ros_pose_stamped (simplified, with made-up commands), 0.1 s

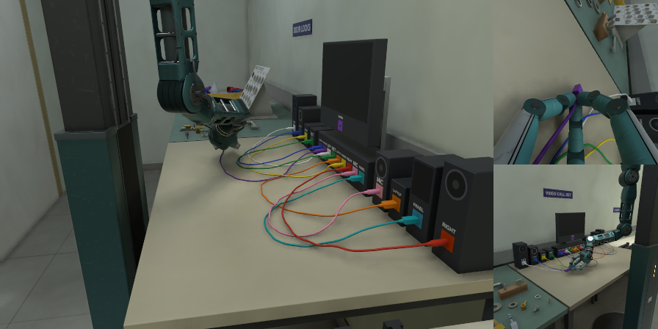R 163 407 892, 11 87 -48, 89 13 45, 1, tips 0 -9 153, 9 5 153, -6 3 152. Base. Camera 223 -851 1210, 0 95 -30, 100 -1 -3
pose: {position: {x: 0.1634, y: 0.4074, z: 0.8920}, orientation: {x: -0.472, y: -0.718, z: -0.459, w: 0.227}}
gripper: {position: 0.0010}
thumb: {thumb_x: 0.0000, thumb_y: -0.0090, thumb_z: 0.1529}
index: {index_x: 0.0093, index_y: 0.0054, index_z: 0.1529}
middle: {middle_x: -0.0058, middle_y: 0.0033, middle_z: 0.1516}
base: {forward: 0.0000, left: 0.0000, turn_left: 0.000}

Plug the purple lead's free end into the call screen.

pose: {position: {x: 0.1632, y: 0.4071, z: 0.9142}, orientation: {x: -0.472, y: -0.718, z: -0.460, w: 0.227}}
gripper: {position: 0.0000}
thumb: {thumb_x: 0.0000, thumb_y: -0.0028, thumb_z: 0.1500}
index: {index_x: -0.0004, index_y: -0.0004, index_z: 0.1471}
middle: {middle_x: -0.0051, middle_y: 0.0035, middle_z: 0.1514}
base: {forward: -0.0002, left: 0.0000, turn_left: 0.000}
